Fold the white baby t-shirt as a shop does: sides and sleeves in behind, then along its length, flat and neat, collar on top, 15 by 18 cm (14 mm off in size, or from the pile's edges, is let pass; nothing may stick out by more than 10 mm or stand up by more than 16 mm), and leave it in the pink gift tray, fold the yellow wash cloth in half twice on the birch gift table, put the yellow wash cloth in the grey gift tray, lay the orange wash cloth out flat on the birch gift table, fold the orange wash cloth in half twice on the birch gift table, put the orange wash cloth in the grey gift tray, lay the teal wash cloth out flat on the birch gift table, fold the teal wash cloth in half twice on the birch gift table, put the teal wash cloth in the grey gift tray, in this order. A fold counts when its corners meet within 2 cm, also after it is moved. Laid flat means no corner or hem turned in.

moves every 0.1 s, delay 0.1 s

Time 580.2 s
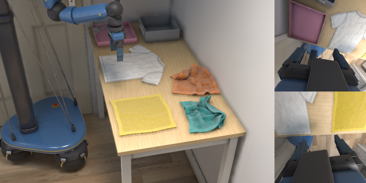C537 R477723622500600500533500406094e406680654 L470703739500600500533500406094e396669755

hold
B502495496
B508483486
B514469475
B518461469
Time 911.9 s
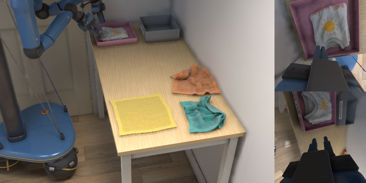C537 R447745726561574529571433523026e370727645 L449753774522597508484512402005e362723753

R500503496500497500500 L502506501496488505500
R500503496500497500500 L503506501496488505500
R501504496500497500500 L502507501496488505500
R501504496500497500500 L502506501496489505500
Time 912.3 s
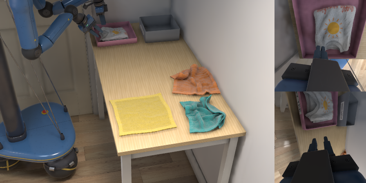C537 R447747724559574533569433527026e368727643 L450756774512599505505504400005e369720755

R501503497 L502506501496490504500
R500502498500499500500 L502504501497492503500
R500502499500499500500 L500503500498495502500
R500501499 L500503500499497501500
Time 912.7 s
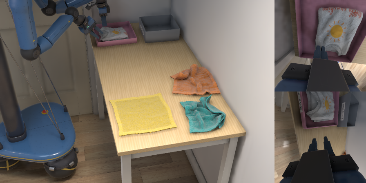C537 R448748723558574534569433528026e367727642 L451758775506600501517500401005e372719756

L500505500
L500508500
L500510500
L500512500
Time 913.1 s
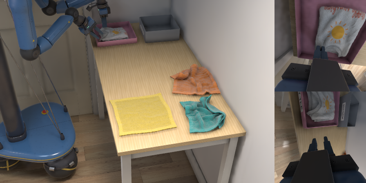C537 R448749723558574534569433529026e367727641 L451761775505600501520500402005e372719756

L500513500
L500512500
L500511500500500500497
L500509500
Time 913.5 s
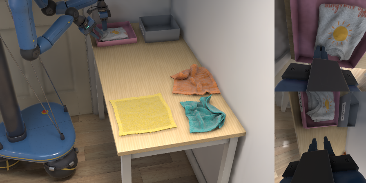C537 R448749723558574534569433529026e367727641 L451766775505600501520500402005e371719756

L500506500
L500503500500500500509
hold
hold
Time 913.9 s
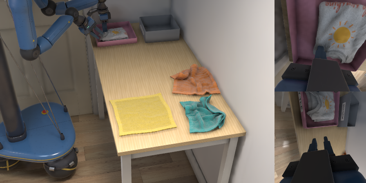C537 R448749723558574534569433529026e367727642 L451769775505600501520500402000e371719756

hold
hold
hold
L500500500500500500520
hold
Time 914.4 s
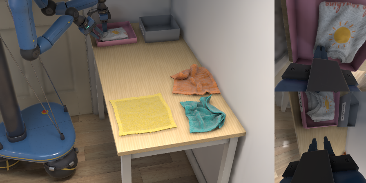C537 R448749723558574534569433529026e367727642 L451769775505600501520500402010e371719756

hold
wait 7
L500496500
L500493500
L500489500
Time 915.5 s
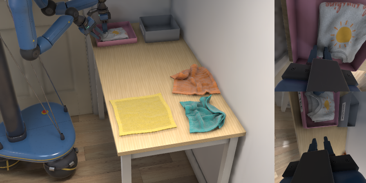C537 R448749723558574534569433529026e367727642 L451768775505600501520500402024e371719756

L500487500
L500485500
L500483500501500499500
L500482499501500497500
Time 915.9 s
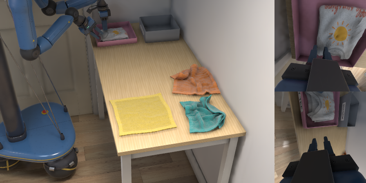C537 R448749723558574534569433529026e367727641 L451763775505600501520500402024e372719756

L501482498501500496500
L502483497501500496500
L503484496501500496500
L504485496501500496500
